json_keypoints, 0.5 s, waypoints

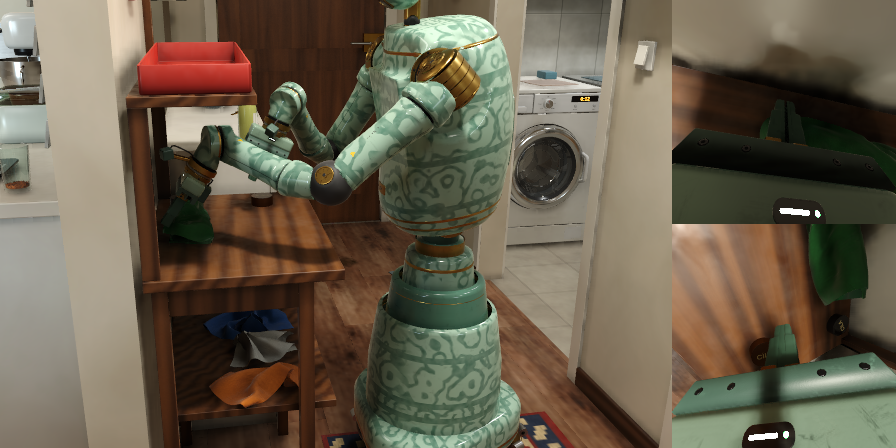R 460 -126 877, 44 1 -90, 90 0 44, 0. L 668 73 834, 58 0 -82, 0 -100 0, 2. Base. Camera 572 1622 1324, -17 -93 -31, -98 18 0
{"right": {"points": [407.0, -127.8, 984.7, 451.2, -126.3, 872.6, 469.1, -126.3, 881.5]}, "left": {"points": [598.9, 73.0, 932.4, 668.1, 62.0, 834.4, 668.0, 83.8, 834.3]}, "base": [0.0, 0.0, 0.000]}

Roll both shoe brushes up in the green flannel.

{"right": {"points": [406.7, -127.6, 984.2, 451.0, -126.1, 872.3, 468.9, -126.2, 881.1]}, "left": {"points": [570.0, 74.2, 961.0, 638.5, 64.3, 862.4, 638.4, 84.3, 862.4]}, "base": [0.1, -0.1, 0.000]}
